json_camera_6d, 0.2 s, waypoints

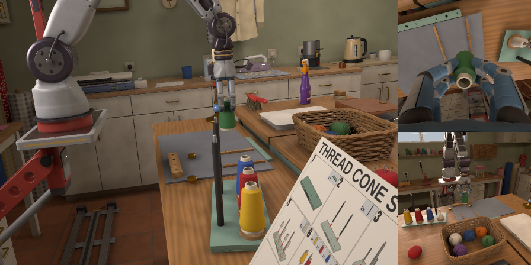R 90 -87 1202, 8 96 27, -2 28 -96, 21, tips 19 -18 146, 18 19 146, -18 20 146, -18 -21 146. Base. Camera 458, -8 -96 -27
{"arm": {"position": [0.090, -0.087, 1.202], "rotation": [0.996, -0.075, -0.040, -0.017, 0.277, -0.961], "gripper": 0.021, "thumb": [0.019, -0.018, 0.146], "index": [0.018, 0.019, 0.146], "middle": [-0.018, 0.020, 0.146], "ring": [-0.018, -0.021, 0.146]}, "base": [0.000, 0.000, 0.000]}

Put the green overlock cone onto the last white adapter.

{"arm": {"position": [0.094, -0.076, 1.134], "rotation": [0.996, -0.071, -0.047, -0.027, 0.270, -0.963], "gripper": 0.007, "thumb": [0.018, -0.009, 0.143], "index": [0.018, 0.004, 0.140], "middle": [-0.018, 0.005, 0.140], "ring": [-0.018, -0.004, 0.140]}, "base": [0.000, 0.000, 0.000]}
